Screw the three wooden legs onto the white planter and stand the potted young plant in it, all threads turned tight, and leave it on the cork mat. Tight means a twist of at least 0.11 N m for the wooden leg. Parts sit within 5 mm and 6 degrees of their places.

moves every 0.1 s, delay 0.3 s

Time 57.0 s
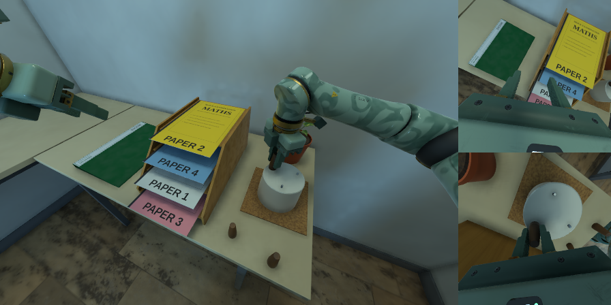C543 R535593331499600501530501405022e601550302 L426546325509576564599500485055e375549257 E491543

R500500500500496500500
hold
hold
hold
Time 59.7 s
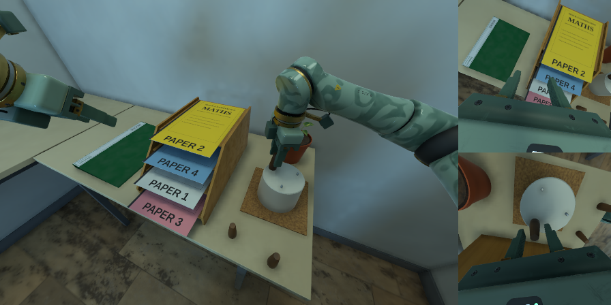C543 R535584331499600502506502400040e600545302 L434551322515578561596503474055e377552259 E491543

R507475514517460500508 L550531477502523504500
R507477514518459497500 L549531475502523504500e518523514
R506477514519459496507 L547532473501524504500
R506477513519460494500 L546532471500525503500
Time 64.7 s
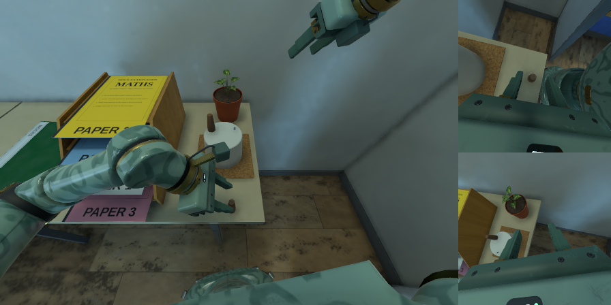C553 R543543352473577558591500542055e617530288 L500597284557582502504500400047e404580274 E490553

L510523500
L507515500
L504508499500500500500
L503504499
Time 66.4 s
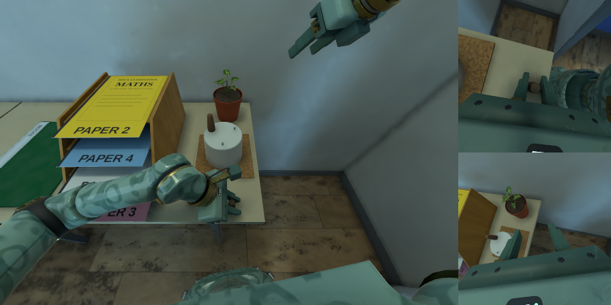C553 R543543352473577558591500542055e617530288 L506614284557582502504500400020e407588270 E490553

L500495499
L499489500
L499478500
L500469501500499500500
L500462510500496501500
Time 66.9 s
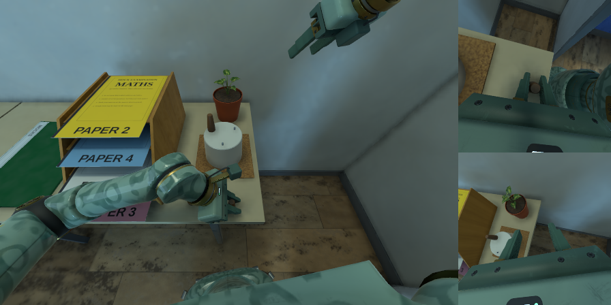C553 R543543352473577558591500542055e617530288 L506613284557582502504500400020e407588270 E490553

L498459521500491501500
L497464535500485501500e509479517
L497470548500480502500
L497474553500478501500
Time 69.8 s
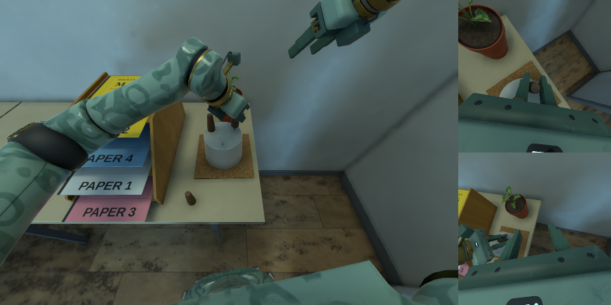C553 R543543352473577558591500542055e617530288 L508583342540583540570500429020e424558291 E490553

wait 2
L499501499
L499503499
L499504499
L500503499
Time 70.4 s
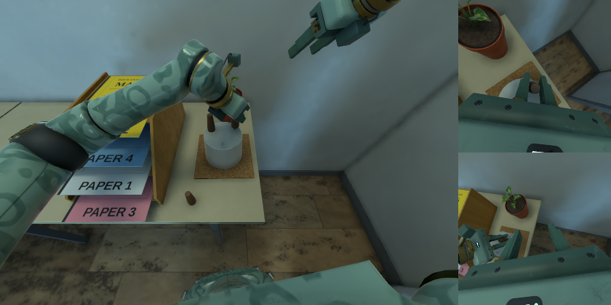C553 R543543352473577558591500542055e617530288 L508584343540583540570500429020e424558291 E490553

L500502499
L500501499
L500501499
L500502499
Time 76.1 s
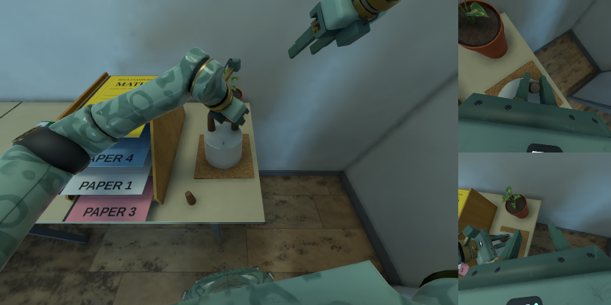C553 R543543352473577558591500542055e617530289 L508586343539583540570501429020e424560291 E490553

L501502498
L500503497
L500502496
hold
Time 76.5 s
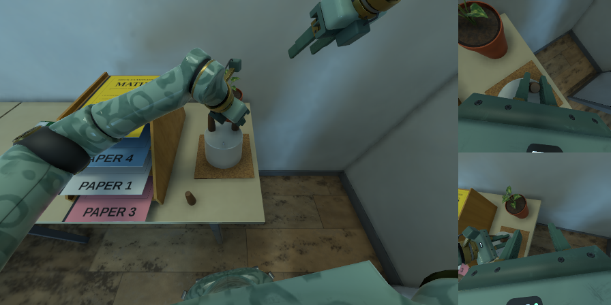C553 R543543352473577558591500542055e617530289 L508586343539582541570502429020e424559291 E490553

L500503497
L499502497
L499502498
L498502499
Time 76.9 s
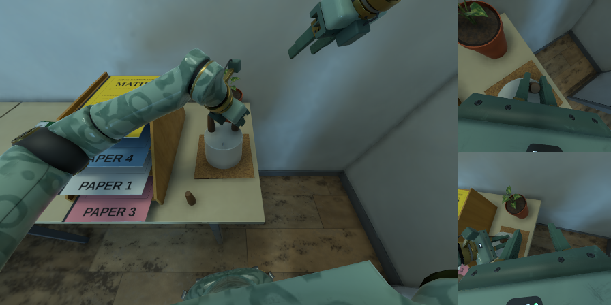C553 R543543352473577558591500542055e617530288 L508586342539582541570502429020e423560290 E490553

L498502499
L498502499
L498502500
L498502501
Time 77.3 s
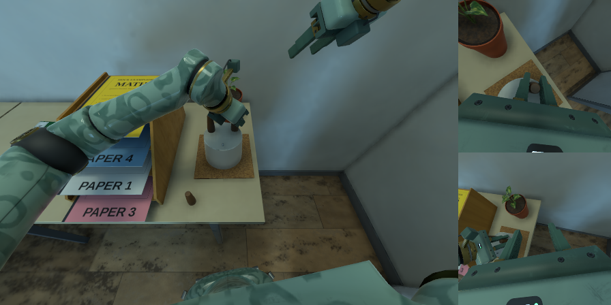C553 R543543352473577558591500542055e617530288 L507586342540582541570501429020e423560290 E490553

L498502500
L499502499
hold
L499503499
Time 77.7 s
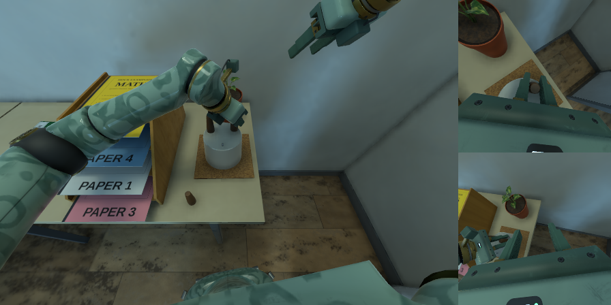C553 R543543352473577558591500542055e617530288 L507586342540582540570501429020e422560290 E490553

hold
L499502500
L499502501
L498502502
L499502503
L499502504
L500502504
hold
L501502503
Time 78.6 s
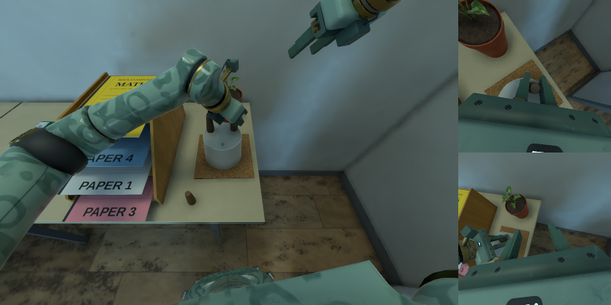C553 R543543352473577558591500542055e617530289 L507586343540582540570501429020e423560290 E490553

hold
L501502501
L502502501
hold
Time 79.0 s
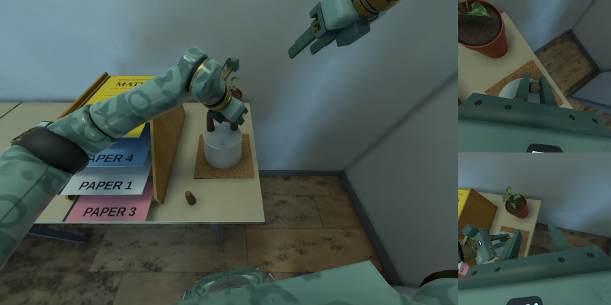C553 R543543352473577558591500542055e617530289 L507586343540583540570500429020e424560291 E490553

L501502500
L501502498
L502502498
hold
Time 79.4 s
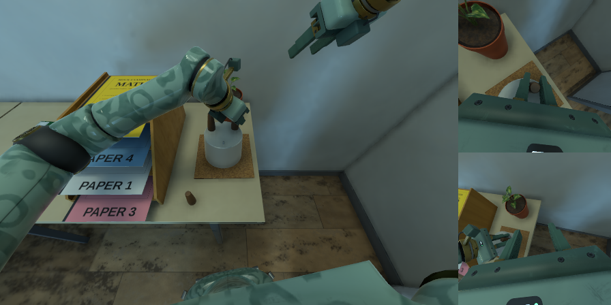C553 R543543352473577558591500542055e617530289 L508586344539583540570501429020e424559291 E490553

L502503498
L501502497
L501502496
L502503497
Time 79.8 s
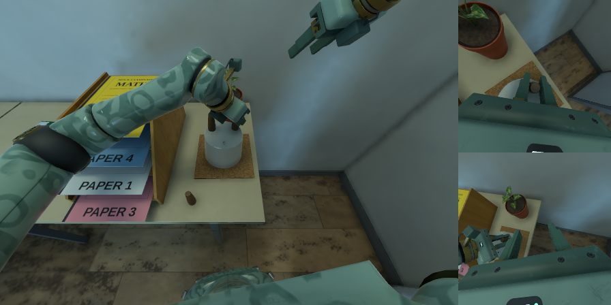C553 R543543352473577558591500542055e617530289 L508586343539582541570502429020e424559291 E490553

L501503497
L501502496
hold
L500502497
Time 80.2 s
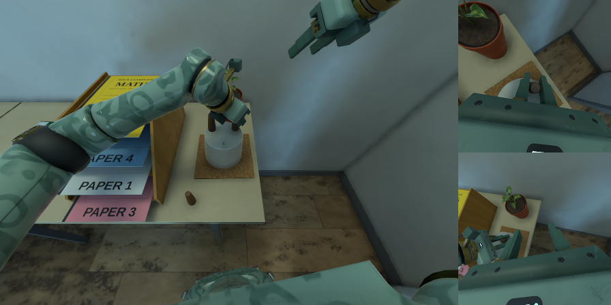C553 R543543352473577558591500542055e617530289 L508586343539582541570502429020e424559291 E490553

L499502497
L498503497
hold
L499502498
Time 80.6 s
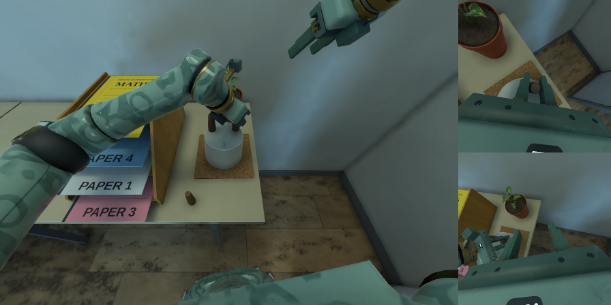C553 R543543352473577558591500542055e617530288 L508586342539582541570502429020e424559290 E490553

L498502498
hold
L498502499
L497502499
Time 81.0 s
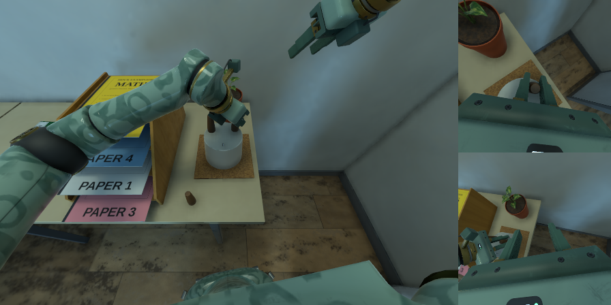C553 R543543352473577558591500542055e617530288 L508586342540582541570501429019e423560290 E490553

hold
L498502500
hold
hold
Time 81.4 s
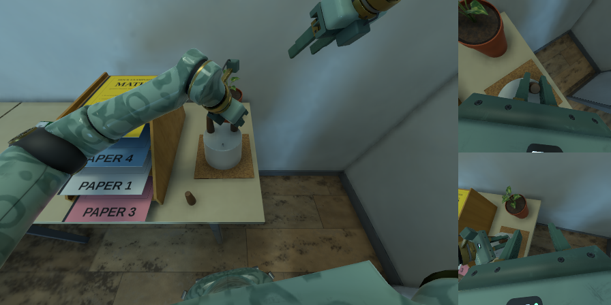C553 R543543352473577558591500542055e617530288 L507586342540582541570501429019e422560290 E490553

hold
L500502500
L500503500
hold
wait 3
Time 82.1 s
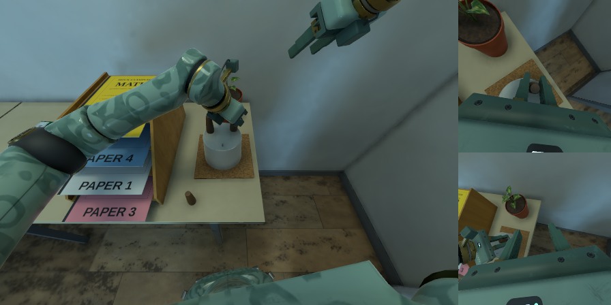C553 R543543352473577558591500542055e617530289 L507586342540582540570501429019e422560290 E490553

L500502499
L499502500
hold
L499502501
L499502502
L499502503
L499502504
L499502503
L499502502
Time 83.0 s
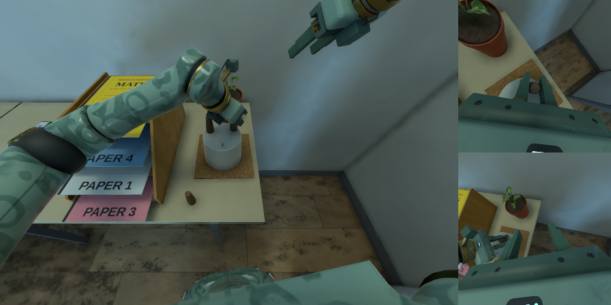C553 R543543352473577558591500542055e617530289 L507586342540583540570501429019e422560290 E490553

L500502503
hold
L501502502
hold
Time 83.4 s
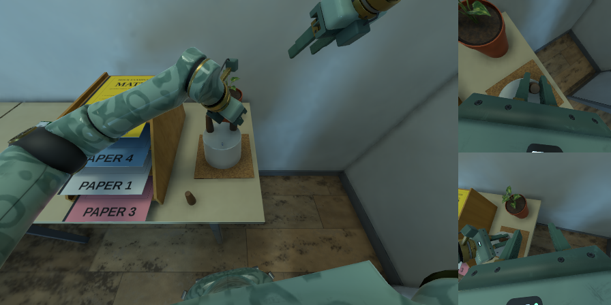C553 R543543352473577558591500542055e617530289 L507586343540583540570501429019e423559290 E490553

L501502501
L502502501
L502502501
L502502501
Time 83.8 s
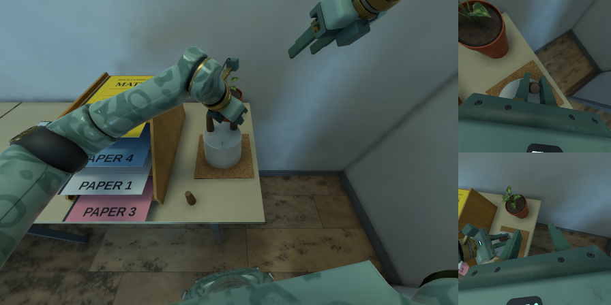C553 R543543352473577558591500542055e617530289 L507586344540583540570501429019e423559291 E490553

L502502500
L503502499
hold
L502502498
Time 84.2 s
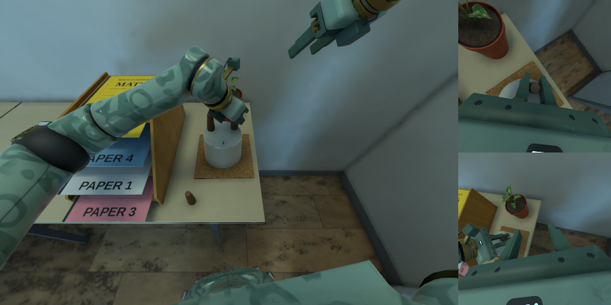C553 R543543352473577558591500542055e617530289 L508586344539583540570501429019e424559291 E490553

L502502498
L502503498
L502503497
L502502497
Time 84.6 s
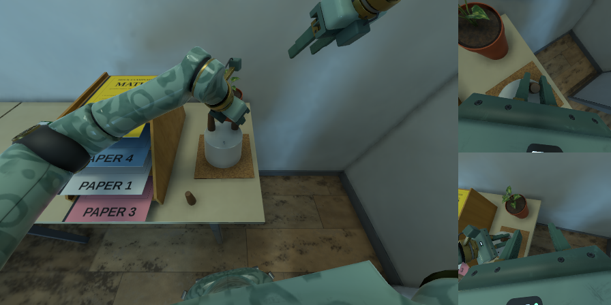C553 R543543352473577558591500542055e617530289 L508586343539582541570502429019e424559291 E490553

L502503497
L502503497
L501502497
L501502497
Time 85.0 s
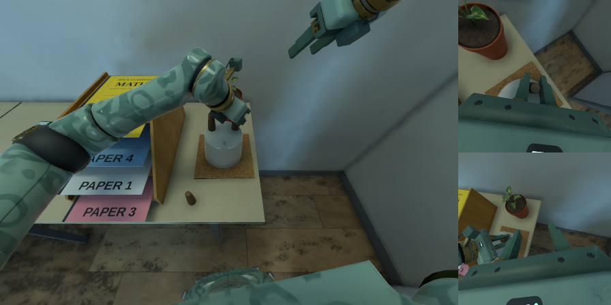C553 R543543352473577558591500542055e617530289 L509586343539582541570502429019e424559291 E490553

L500502497
L500502496
hold
L499503497
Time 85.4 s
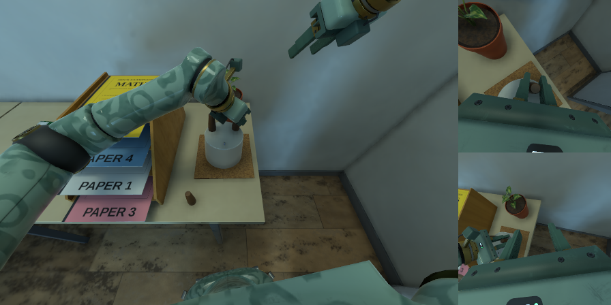C553 R543543352473577558591500542055e617530288 L509586342539582541570502429019e424559291 E490553

L499502498
hold
L499502498
L499502497
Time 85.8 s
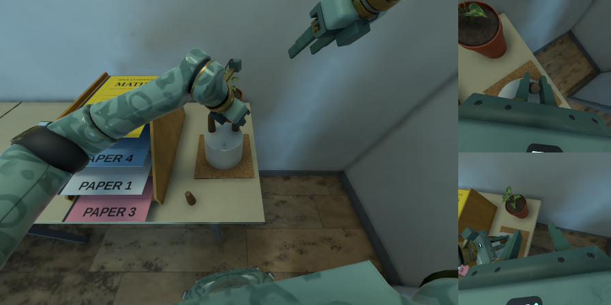C553 R543543352473577558591500542055e617530288 L508586342540582541570501429019e423559290 E490553

L499502497
hold
L498502498
L497502498
L498502499
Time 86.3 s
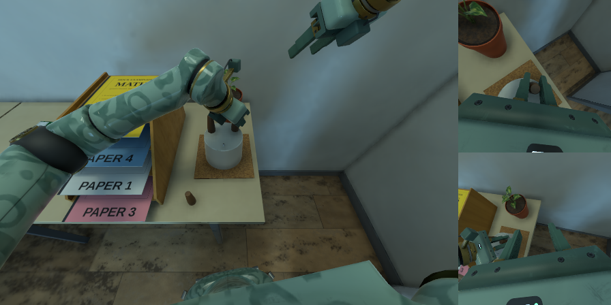C553 R543543352473577558591500542055e617530288 L508586341540582541570501429019e423559290 E490553

L498502499
L498502499
L499502500
L499502500
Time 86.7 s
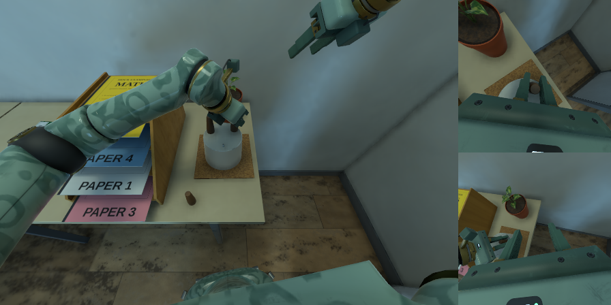C553 R543543352473577558591500542055e617530288 L507586341540582541570501429019e422559290 E490553

L498502499
hold
L499502499
hold
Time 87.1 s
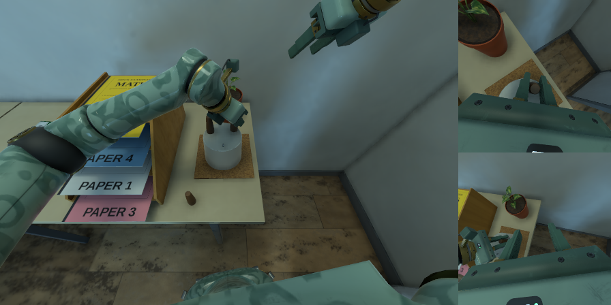C553 R543543352473577558591500542055e617530288 L507586342540582540570501429019e422559290 E490553

L500502499
hold
L500502500
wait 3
L499502500
L499502501
L499502502
hold
L499502503
L499502504
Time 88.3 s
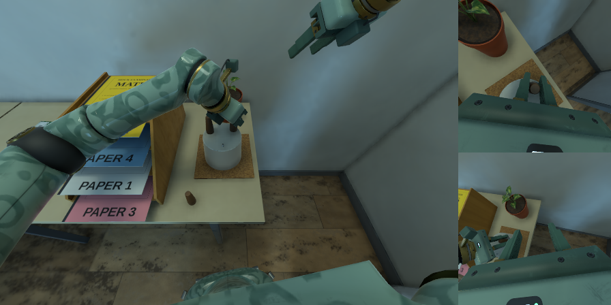C553 R543543352473577558591500542055e617530289 L507586342540582540570500429019e422559290 E490553

L499502504
hold
hold
L500502502
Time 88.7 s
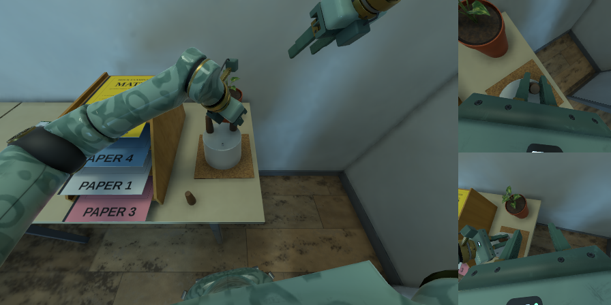C553 R543543352473577558591500542055e617530289 L507586343540583540570500429019e422559290 E490553

L501502502
L501502502
L502502502
L502502501
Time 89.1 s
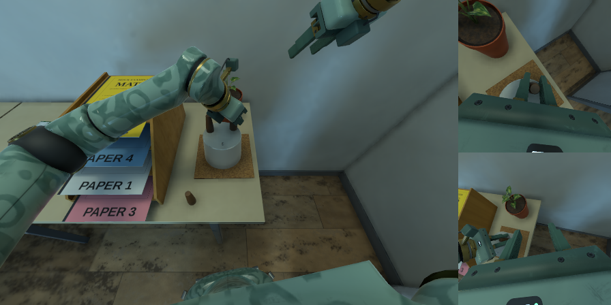C553 R543543352473577558591500542055e617530289 L507586343540583540570501429019e423559290 E490553

L502502500
L502502499
hold
hold
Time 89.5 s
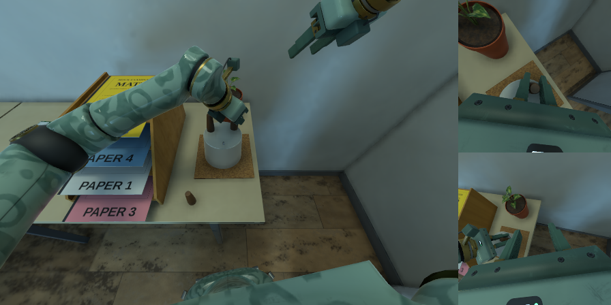C553 R543543352473577558591500542055e617530289 L507586344539583540570501429019e423559291 E490553

L501499500
L501499499499500499500
hold
hold
hold
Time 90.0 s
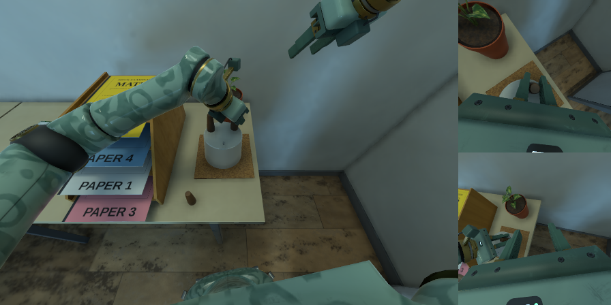C553 R543543352473577558591500542055e617530289 L508586343539583541570501429019e424559291 E490553

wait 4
L499499499
L498499499
hold
L499500500
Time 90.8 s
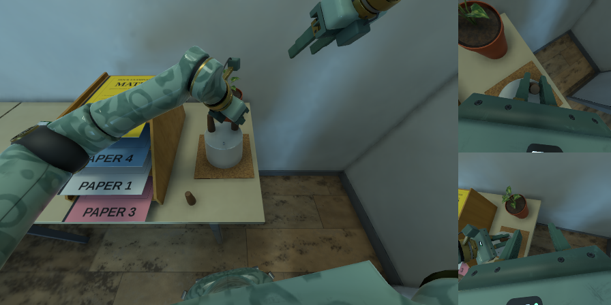C553 R543543352473577558591500542055e617530288 L508586343540582540570500429019e424559290 E490553

hold
hold
L500499499500499500527
hold
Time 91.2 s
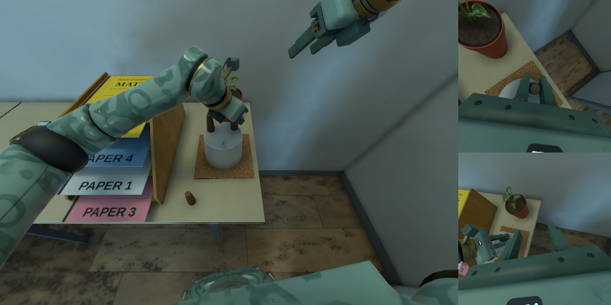C553 R543543352473577558591500542055e617530288 L507586343540583540570500429019e423559290 E490553

hold
hold
hold
L499500499496497501500
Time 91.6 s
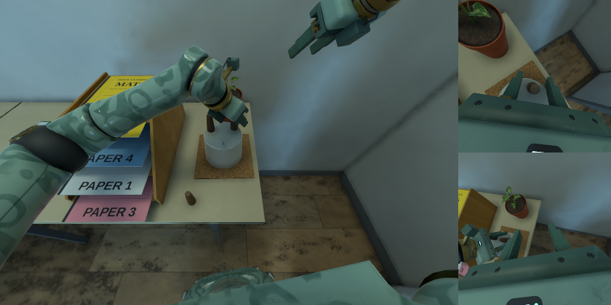C553 R543543352473577558591500542055e617530288 L507586343540583540571500430046e423559290 E490553

L498501498491492503500
L497502496484486506500
L496502495479480509500
L495501495478475511500
L495500495479472512500
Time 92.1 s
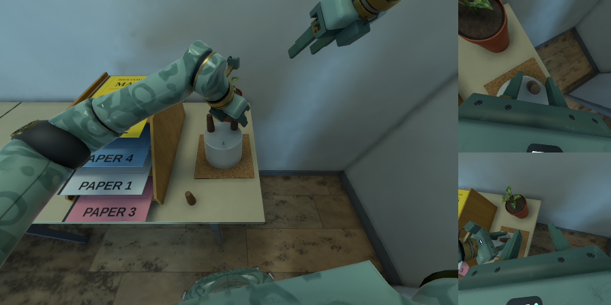C553 R543543352473577558591500542055e617530288 L507586343534588535577496436046e425557291 E490553

L495500495482468510500
L496499496486462508500
L497499497491457505500
L499499498496454502500
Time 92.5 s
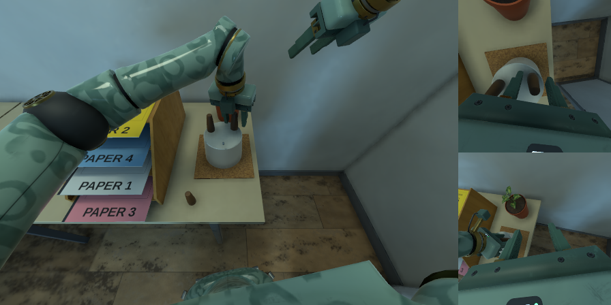C553 R543543352473577558591500542055e617530288 L505587341510599511596493473046e439546294 E490553

L500500498499453501500e505498499
L500500499501453500500
L500499499501452499500e499499500
L499500499501451499500
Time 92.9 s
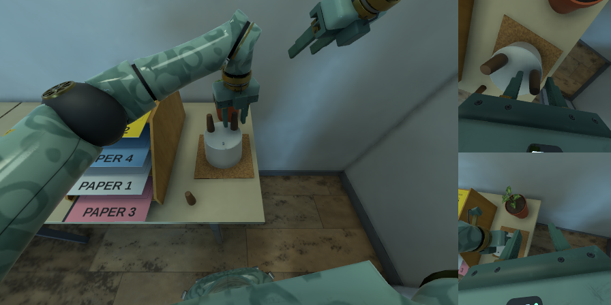C553 R543543352473577558591500542055e617530288 L504587339500600500592500539046e449543294 E490553

L499500499501451499500e499499501
L500500499501452499500
L500499499501452499500e499500500
L500499498501452499500
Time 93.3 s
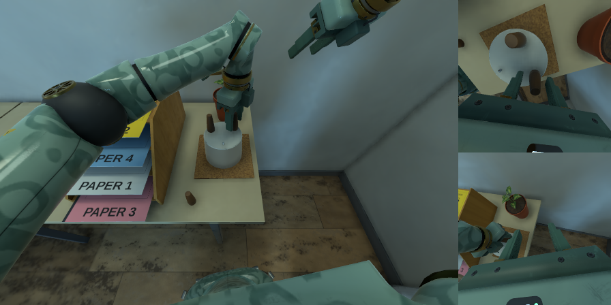C553 R543543352473577558591500542055e617530288 L504588339500600500542500591046e449542294 E490553

L500499499501452499500e500498500
L500500499501455499500
L500499499500465499500
L500500499500478500500
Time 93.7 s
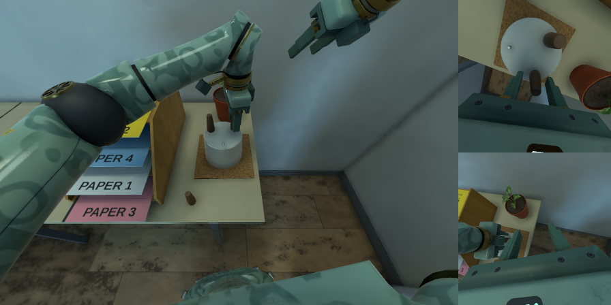C553 R543543352473577558591500542055e617530288 L504587339500600501471499596046e449543294 E490553

L500500500500489500500
hold
hold
L500499499500500500485
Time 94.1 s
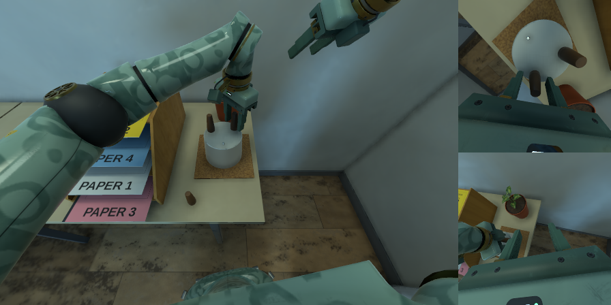C553 R543543352473577558591500542055e617530288 L504588339500600500431499573046e449543294 E490553

L500499500
L500499501500500500462
hold
hold
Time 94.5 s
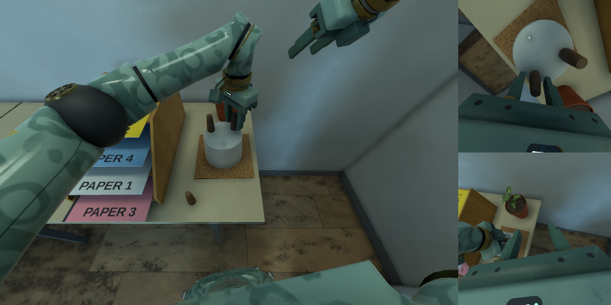C553 R543543352473577558591500542055e617530288 L504588339500600500430500572031e449543294 E490553

L499501500
L500502500
L500504500
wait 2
L499504500500504500500
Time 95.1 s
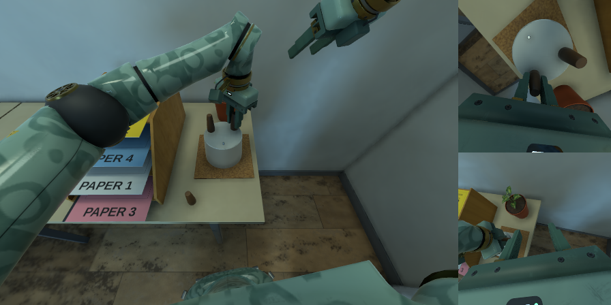C553 R543543352473577558591500542055e617530289 L504588340500600500430500572022e449543294 E490553

L499504500500522500500
L499504500499542501500
L499504500499551501500
L499504500499553501500
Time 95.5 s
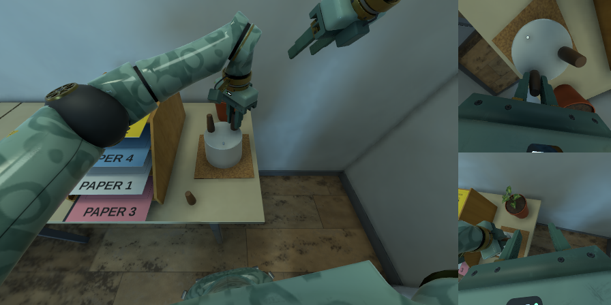C553 R543543352473577558591500542055e617530289 L504588340500600500435500576022e449543294 E490553

L499505499499554502500
L499504499499554502500
L499505499499553502500
L499505499498553502500
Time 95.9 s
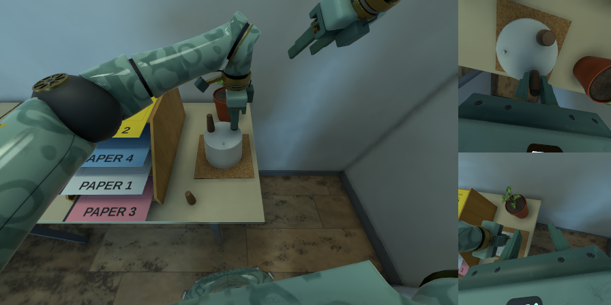C553 R543543352473577558591500542055e617530289 L504588340501600501505499600022e448540294 E490553

L499504499498554502500
L499504499498553502500
L498505498498553502500
L498505498499554503500
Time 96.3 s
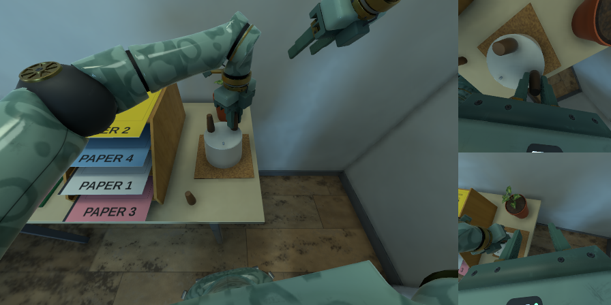C553 R543543352473577558591500542055e617530289 L504588340501600501576498565022e448537294 E490553

L498505498499553503500
L498505499498553503500
L498505499499553503500
L497505499499553503500
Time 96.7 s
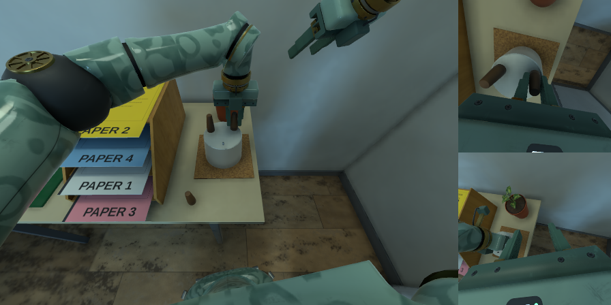C553 R543543352473577558591500542055e617530289 L505588340501600501600499491022e448534294 E490553

L497505499499553503500
L498505499499553502500
L497505500499553502500
L497505500499554502500
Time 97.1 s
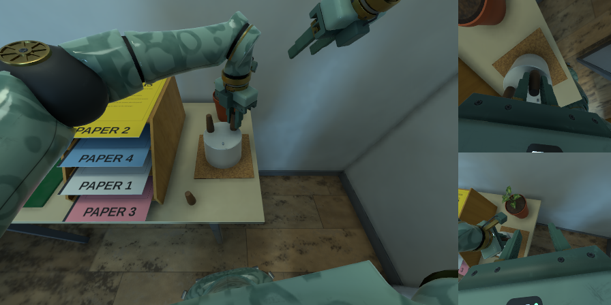C553 R543543352473577558591500542055e617530289 L505588340501600500563500422022e449531293 E490553

L497505500499553502500
L497505500499553502500
L497505500499554502500
L497505500499554502500
